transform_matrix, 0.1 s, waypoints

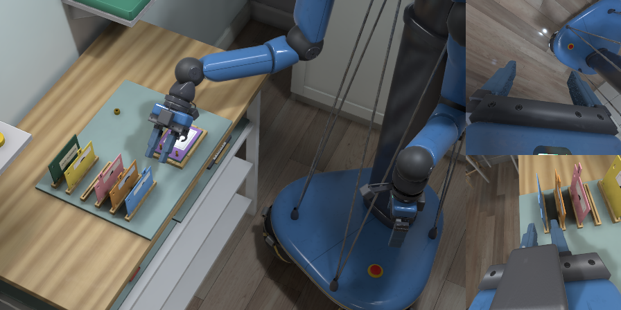R 589 -227 99, 73 35 -59, 43 -90 0, 28. L 267 282 106, 3 -1 -100, -69 -72 -1, 94. Base. Camera 1164 850 1607, -38 -50 -78, -80 61 0
right matrix: 0.530 0.426 0.733 0.589 0.249 -0.905 0.346 -0.227 0.811 -0.001 -0.586 0.099; gripper: 0.028
left matrix: 0.721 -0.693 0.027 0.267 -0.693 -0.721 -0.010 0.282 0.027 -0.011 -1.000 0.106; gripper: 0.094
base: 0.000 0.000 0.000

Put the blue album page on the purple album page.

right matrix: 0.531 0.426 0.733 0.609 0.248 -0.905 0.346 -0.216 0.811 -0.002 -0.586 0.083
left matrix: 0.721 -0.693 0.027 0.267 -0.693 -0.721 -0.011 0.282 0.027 -0.011 -1.000 0.105
